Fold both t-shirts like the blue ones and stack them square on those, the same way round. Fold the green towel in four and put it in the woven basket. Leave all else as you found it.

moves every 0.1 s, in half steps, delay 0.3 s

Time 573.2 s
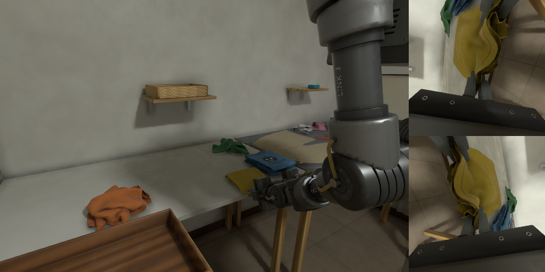C517 R569618450443547567480412544009e656545396 L545617437470548582521587456007e568543331

Le440508503
Le441508509
Le441506513
Le443504517
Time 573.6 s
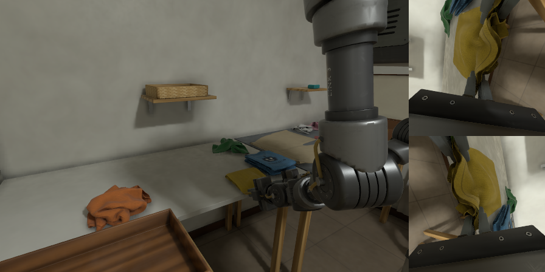C517 R569618450443547567480412544009e656545396 L545617437470549582521587456007e559544331

Le446504523
Le446504527
Le448502529
Le451500532
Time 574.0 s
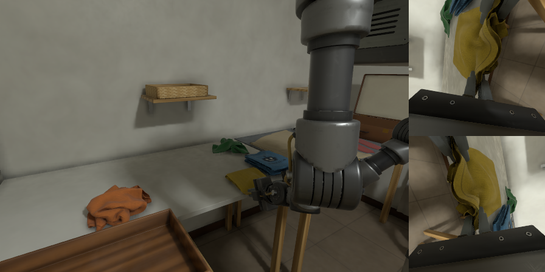C517 R569618450443547567480412544009e656545396 L545617437470549582522587456007e548545334

Le453500536
Le457498538
Le459498540
Le462496543
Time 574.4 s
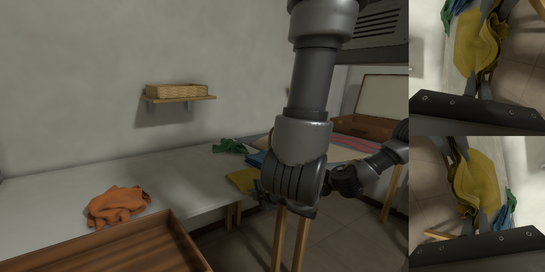C517 R569618450443547567480412544009e656545396 L545617437470548582521587456007e538545340

Le466496545
Le470494547
R502500500 L498500498e471492535
R500486502 L496486502e471492517
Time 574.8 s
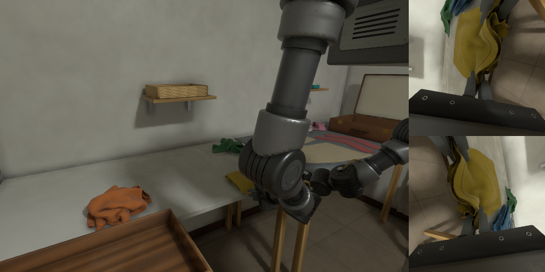C517 R569618450443547567480412544009e656545396 L545617437470548582522587456007e531544349

R499468506 L497466506e466492505
R493448511498500496500 L495446512
R491438517494500495500 L493436517494500497500
R490436521489498493500e529500532 L490436523489498493500
